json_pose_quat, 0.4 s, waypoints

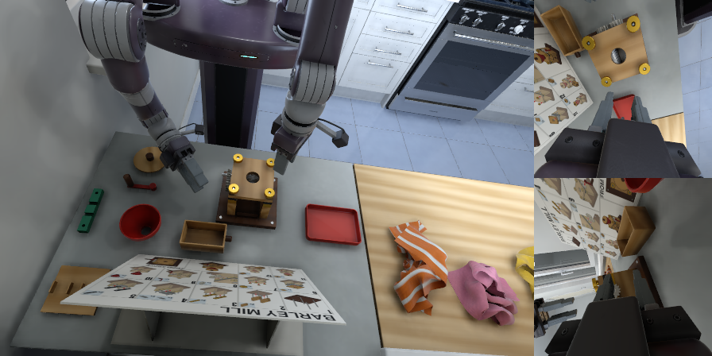R 429 -17 91, 67 66 -34, -14 -34 -93, 36. L 422 186 225, 0 0 -100, -87 50 0, 34. Base. Camera 804 91 716, -56 9 -83, -5 99 15
{"right": {"position": [0.429, -0.017, 0.091], "rotation": [0.511, -0.777, 0.259, -0.260], "gripper": 0.036}, "left": {"position": [0.422, 0.186, 0.225], "rotation": [0.000, 0.501, -0.866, 0.000], "gripper": 0.034}, "base": [0.000, 0.000, 0.000]}

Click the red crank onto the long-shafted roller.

{"right": {"position": [0.424, -0.068, 0.081], "rotation": [0.304, -0.839, 0.247, -0.377]}}
